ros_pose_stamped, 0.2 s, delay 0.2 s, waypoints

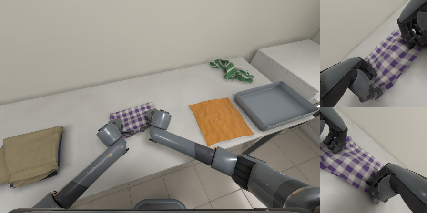R 545 50 820, 3 1 -100, 93 36 3, 0, tips 17 44 121, 24 58 124, 6 57 124, -13 53 121. L 485 215 820, 1 2 -100, -96 -26 -2, 34, tips 17 -22 124, 26 -72 124, 6 -72 125, -15 -72 121. Base. Head 0 52. Camera 125 0 1504, 62 0 -78, 0 -100 0
right_pose: {position: {x: 0.5447, y: 0.0499, z: 0.8203}, orientation: {x: 0.564, y: 0.826, z: 0.015, w: 0.009}}
right_gripper: {position: 0.0000}
right_thumb: {thumb_x: 0.0170, thumb_y: 0.0443, thumb_z: 0.1206}
right_index: {index_x: 0.0245, index_y: 0.0578, index_z: 0.1239}
right_middle: {middle_x: 0.0056, middle_y: 0.0568, middle_z: 0.1237}
right_ring: {ring_x: -0.0131, ring_y: 0.0535, ring_z: 0.1211}
left_pose: {position: {x: 0.4851, y: 0.2155, z: 0.8204}, orientation: {x: -0.795, y: 0.606, z: 0.002, w: 0.013}}
left_gripper: {position: 0.0339}
left_thumb: {thumb_x: 0.0168, thumb_y: -0.0217, thumb_z: 0.1235}
left_index: {index_x: 0.0258, index_y: -0.0719, index_z: 0.1245}
left_middle: {middle_x: 0.0056, middle_y: -0.0724, middle_z: 0.1247}
left_ring: {ring_x: -0.0149, ring_y: -0.0724, ring_z: 0.1208}
base: {forward: 0.0000, left: 0.0000, turn_left: 0.000}
head: {pan: -0.001, tilt: 0.902}

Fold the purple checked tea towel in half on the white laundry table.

right_pose: {position: {x: 0.5449, y: 0.0498, z: 0.8195}, orientation: {x: 0.559, y: 0.829, z: 0.011, w: 0.005}}
right_gripper: {position: 0.0002}
right_thumb: {thumb_x: 0.0201, thumb_y: 0.0630, thumb_z: 0.1115}
right_index: {index_x: 0.0235, index_y: 0.0439, index_z: 0.1179}
right_middle: {middle_x: 0.0056, middle_y: 0.0504, middle_z: 0.1209}
right_ring: {ring_x: -0.0133, ring_y: 0.0539, ring_z: 0.1212}
left_pose: {position: {x: 0.4855, y: 0.2156, z: 0.8144}, orientation: {x: -0.795, y: 0.606, z: -0.003, w: 0.018}}
left_gripper: {position: 0.0342}
left_thumb: {thumb_x: 0.0164, thumb_y: -0.0214, thumb_z: 0.1235}
left_index: {index_x: 0.0254, index_y: -0.0720, index_z: 0.1245}
left_ring: {ring_x: -0.0144, ring_y: -0.0725, ring_z: 0.1208}
head: {pan: -0.003, tilt: 0.902}
